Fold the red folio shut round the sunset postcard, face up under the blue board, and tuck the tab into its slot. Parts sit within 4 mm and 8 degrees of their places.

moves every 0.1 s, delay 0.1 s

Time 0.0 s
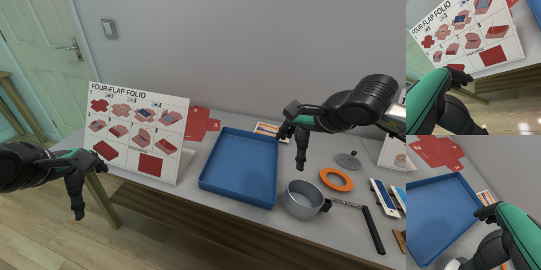C537 R558579339500600500493500600096t515488623i521606624m504606625r487607622l472604602e620555259 L439584311500600500508500400096t515512623i521394624m504394625r487393622l472396602e411598239 E496529

hold
E491499
E469498
E437495
E403493
E374490
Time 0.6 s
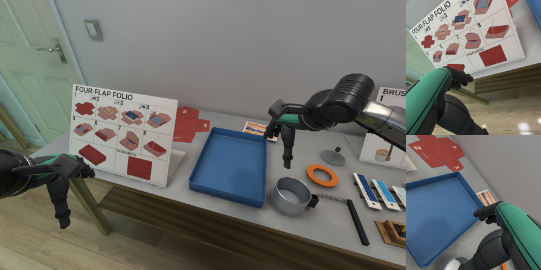C536 R548579344500600500484500599096t515488623i521606624m504606625r487607622l472604602e616556269 L432584305500600500517500401096t515512623i521394624m504394625r487393622l472396602e410598230 E491528

E355489
E349489
E356490
E377491
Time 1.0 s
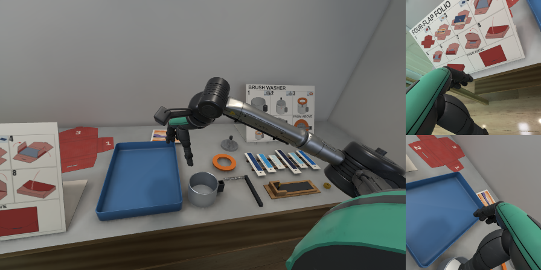C532 R481580351500600500435500576096t515488623i521606624m504606625r487607622l472604602e578557323 L402585258500600500565500424096t515512623i521394624m504394625r487393622l472396602e422600183 E460526

E408493
E445496
hold
hold
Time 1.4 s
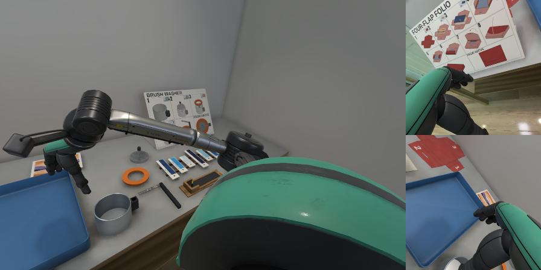C527 R429582330500600500409500541096t515488623i521606624m504606625r487607622l472604602e529559346 L398587212500600500592500460096t515512623i521394624m504394625r487393622l472396602e448602153 E434524

hold
hold
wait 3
R500500499499500500500
R500501496497501500500
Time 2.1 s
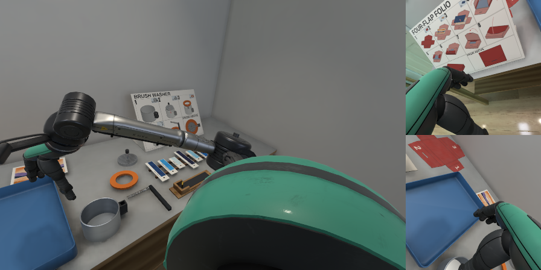C527 R426583328500600500408500538096t515488623i521606624m504606625r487607622l472604602e525559347 L399588209500600500593500463096t515512623i521394624m504394625r487393622l472396602e451602151 E432524

R501502492493502500500
R501503488489503500500e503496501
R502504484485505500500e506493502
R502503480482507500500e504495501
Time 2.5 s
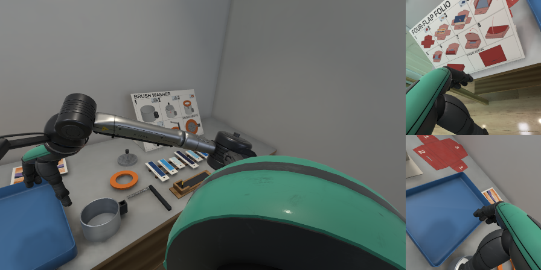C527 R426584324500599489409504541096t515488623i521606624m504606625r487607622l472604602e526559347 L399588209500600500593500463096t515512623i521394624m504394625r487393622l472396602e451602151 E432524

R503503476478509499500e506495501
R504502474474510498500e507494501
R504500472470513497500e507492501
R505497470467516495500e508492501
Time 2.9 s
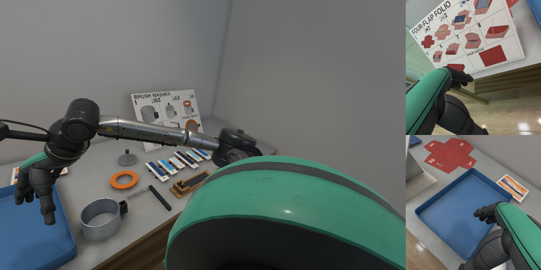C527 R427585313498591458415521548096t515488623i521606624m504606625r487607622l472604602e528557348 L399588209500600500593500463096t515512623i521394624m504394625r487393622l472396602e451602151 E432524

R505492470464518493500e509491501
R504489470461521490500e509491501
R503485473458524487500e510490501
R501480477455526484500e510490500
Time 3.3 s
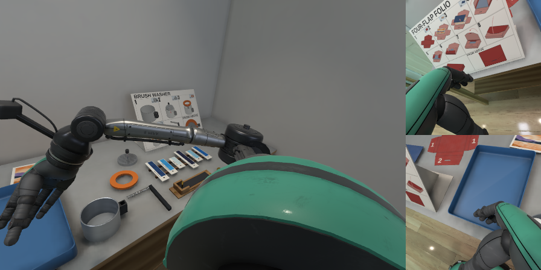C527 R429580299489559420434556550096t515488623i521606624m504606625r487607622l472604602e532553348 L399588209500600500593500463096t515512623i521394624m504394625r487393622l472396602e451602151 E432524

R499477483453529481500e512489500
R496474490451531478500e511488499
R493473497449533475500e513489499
R488471504446533473500e512490499
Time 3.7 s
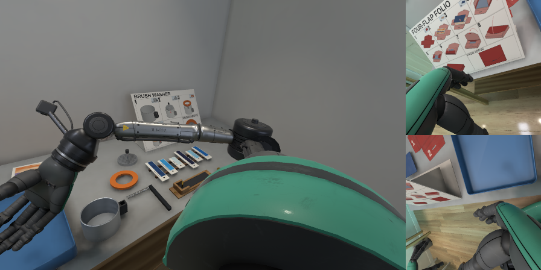C527 R427569292460505408471594518096t515488623i521606624m504606625r487607622l472604602e536549348 L399588209500600500593500463096t515512623i521394624m504394625r487393622l472396602e451602151 E432524

R484472511443534471500
R480472517440534471500
R476473520437533472500
R471474521434532474500
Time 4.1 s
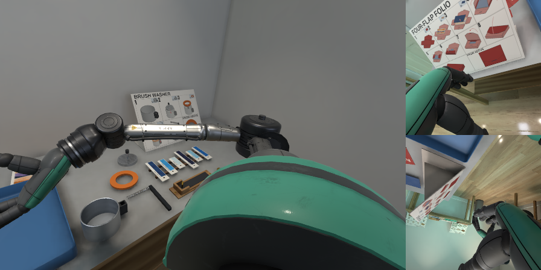C527 R418556298418470452501584446096t515488623i521606624m504606625r487607622l472604602e541546348 L399588209500600500593500463096t515512623i521394624m504394625r487393622l472396602e451602151 E432524

R468478519434531477500
R469485516438528480500
R474492514443526483500
R480501515447524484500
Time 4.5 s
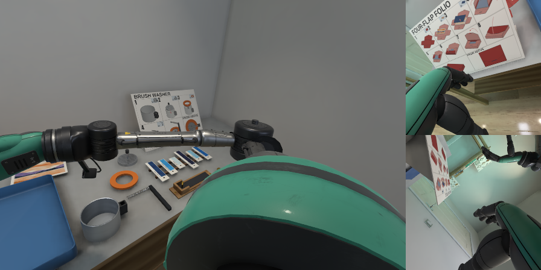C527 R405549309402485515483512402096t515488623i521606624m504606625r487607622l472604602e538549348 L399588209500600500593500463096t515512623i521394624m504394625r487393622l472396602e451602151 E432524

R487509517451524484500e487533495
R493518520454523483500e490529494
R499525522456523482500e492524493
R505532522458523480500e495520494
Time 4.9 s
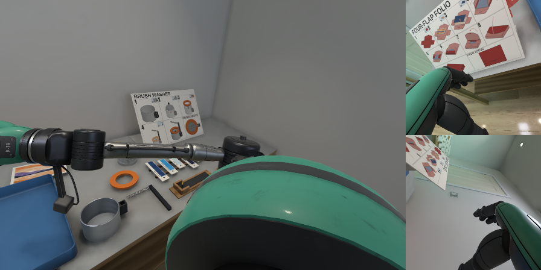C527 R401555317414530542449458425096t515488623i521606624m504606625r487607622l472604602e532561347 L399588209500600500593500463096t515512623i521394624m504394625r487393622l472396602e451602151 E432524

R511536522461523478500e497515495
R517539520465523478500e499511496
R520538517468522478500
R523535514471521479500
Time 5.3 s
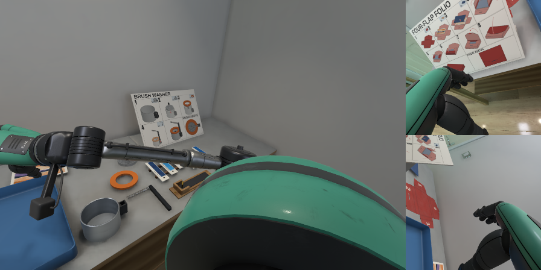C527 R407573326444574537417451473096t515488623i521606624m504606625r487607622l472604602e531567344 L399588209500600500593500463096t515512623i521394624m504394625r487393622l472396602e451602151 E432524

R525531513475520480500
R526527510479519481500
R526522508482518482500
R524518506484516484500
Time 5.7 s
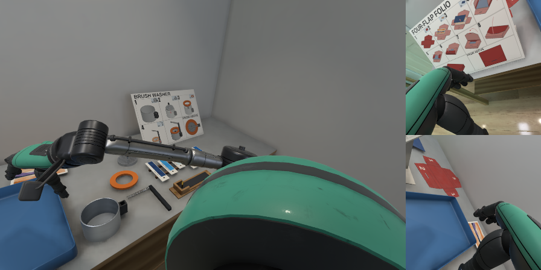C527 R418586330475595518405473513096t515488623i521606624m504606625r487607622l472604602e532567344 L399588209500600500593500463096t515512623i521394624m504394625r487393622l472396602e451602151 E432524

R521514505487514486500
R518511503490511489500
R515507502493508491500
R511505501495506494500
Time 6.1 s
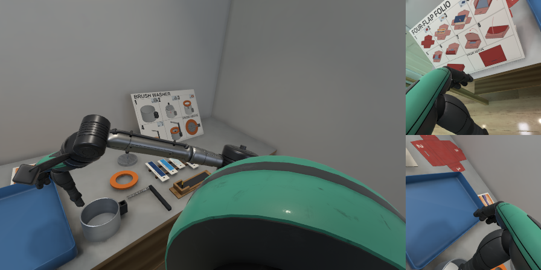C527 R427592331495600503406494533096t515488623i521606624m504606625r487607622l472604602e532567345 L399588209500600500593500463096t515512623i521394624m504394625r487393622l472396602e451602151 E432524

R506502500497504496500
hold
R500500500
hold
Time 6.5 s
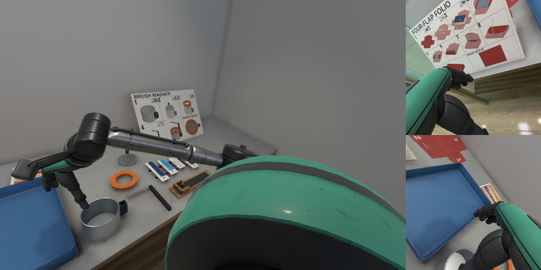C527 R430593331500600500407500538096t515488623i521606624m504606625r487607622l472604602e532566345 L399588209500600500593500463096t515512623i521394624m504394625r487393622l472396602e451602151 E432524

hold
E501500
E513502
E537507
E571514
E604521
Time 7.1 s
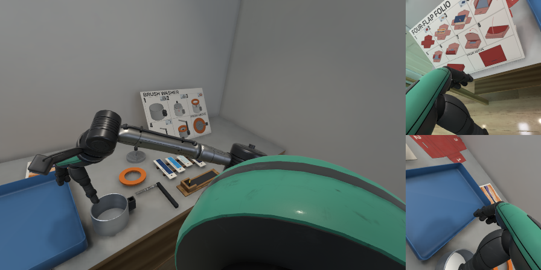C528 R437592336500600500410500544096t515488623i521606624m504606625r487607622l472604602e540566342 L398587216500600500590500456096t515512623i521394624m504394625r487393622l472396602e446602155 E436525

E632526
E650530
E657531
E652530
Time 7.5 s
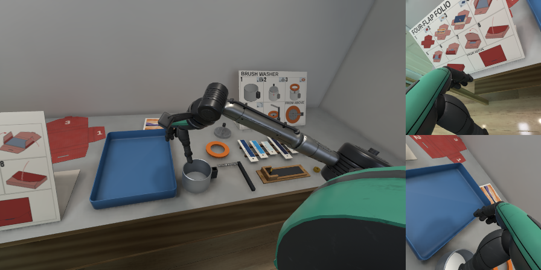C537 R501589354500600500445500583096t515488623i521606624m504606625r487607622l472604602e593562307 L406583270500600500555500417096t515512623i521394624m504394625r487393622l472396602e417598194 E467531

E636527
E610522
E575515
hold
